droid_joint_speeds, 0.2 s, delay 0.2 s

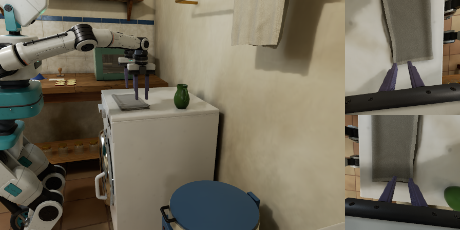R joints 109 3 -123 45 -54 83 -55, 603 -83 909, 0 0 -100, 100 -2 0, 37. L joints 111 19 -121 58 120 -83 123, 596 185 913, 0 0 -100, -100 -2 0, 32. Torso joints 278. Camera 335 -1298 1220, 32 89 -31, 94 -33 3

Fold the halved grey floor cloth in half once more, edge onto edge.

[0.10, 0.07, -0.07, 0.17, 0.11, -0.05, 1.05, 0.69, 0.39, 0.49, -0.02, 0.68, -0.05, -0.08, 0.16, 0.63, -0.001]
